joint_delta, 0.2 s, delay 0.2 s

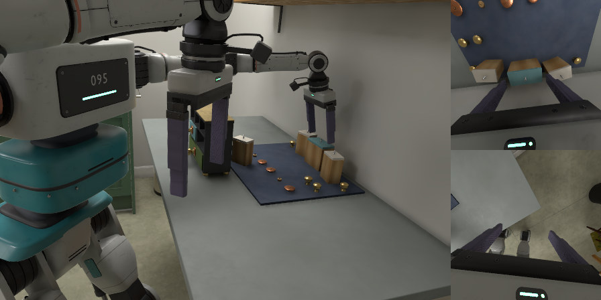R joints 117 28 -93 95 -65 97 -111, 430 -97 260, 0 0 -100, 0 -100 0, 128. L joints 92 61 -86 43 81 -82 23, 544 650 129, 18 15 -97, -65 76 0, 109. Torso joints 323. Base. Camera 651 -564 497, -33 87 -36, 92 38 6

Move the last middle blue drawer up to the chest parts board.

L464497505493507531499500 B500500500
